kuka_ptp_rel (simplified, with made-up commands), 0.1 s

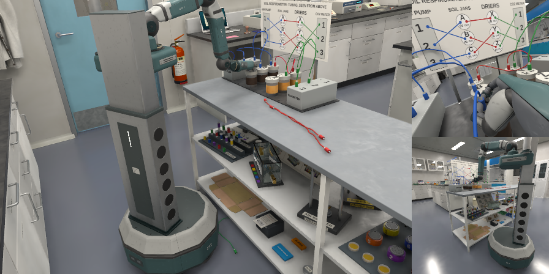R joints 20 69 104 -62 64, 665 -182 903, 80 28 -53, 40 -91 12, 0, tips 20 38 103, 19 58 107, 7 45 63. Torso joints 762. Base. Camera -1047 -1131 1437, 71 55 -44, 58 -81 -8

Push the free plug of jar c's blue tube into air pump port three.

PTP_REL {A1 0.07, A2 -0.70, A3 0.13, A4 1.38, A5 1.40}
